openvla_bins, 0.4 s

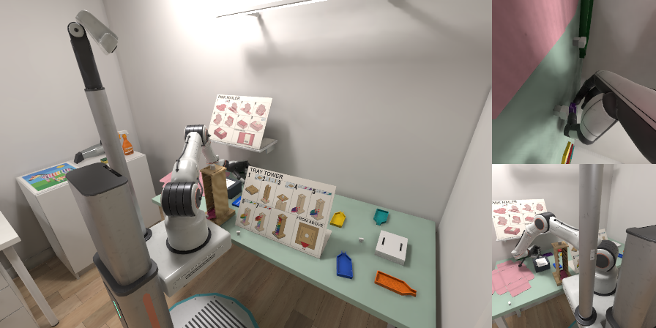R 41 114 1534, 73 65 -20, 54 -37 75, 11, tips 25 43 154, 25 90 157, 9 62 105, -14 57 93, -30 55 85. Base. Camera 1561, -5 -91 -42

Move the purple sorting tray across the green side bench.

129 129 129 128 128 128 4 128 130 128 129 123 128 128 128 128 128 128 128 128 128 128 128 128 128
